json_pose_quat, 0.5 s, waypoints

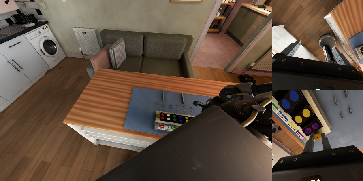R 159 -552 83, 0 0 -100, 52 -85 0, 26. L 463 432 568, 0 0 -100, 0 -100 0, 110. Base. Head -29 50. Camera 118 -37 741, 57 -31 -76, -48 -88 0
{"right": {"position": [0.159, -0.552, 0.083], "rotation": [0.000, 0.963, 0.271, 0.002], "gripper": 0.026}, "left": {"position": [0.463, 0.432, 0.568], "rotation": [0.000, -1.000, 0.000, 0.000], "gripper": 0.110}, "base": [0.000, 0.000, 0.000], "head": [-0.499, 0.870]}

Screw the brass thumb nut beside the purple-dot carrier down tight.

{"right": {"position": [0.158, -0.552, 0.084], "rotation": [0.001, 0.959, -0.284, 0.001], "gripper": 0.000}}
